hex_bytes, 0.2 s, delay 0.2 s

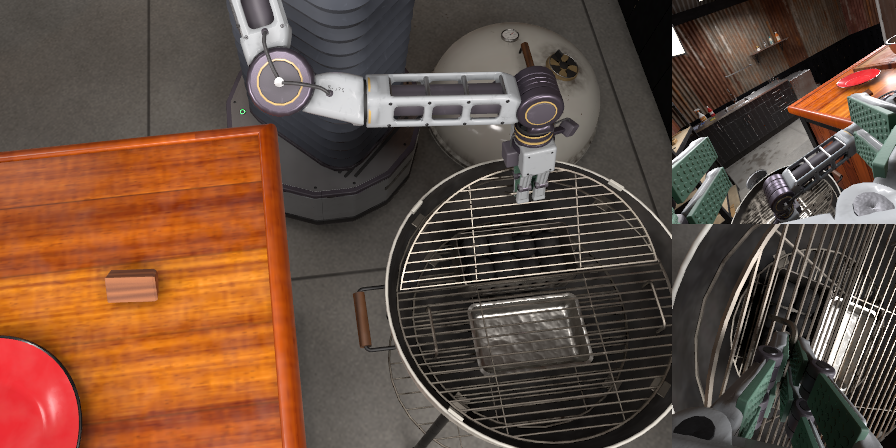R 343 1094 557, 17 96 -23, 12 -25 -96, 5. L 250 612 855, -33 7 -94, -93 15 34, 112. Camera 1927, -1 91 41, 100 1 0

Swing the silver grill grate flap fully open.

80B99B79A87A7F2808FFA800800801800800800000
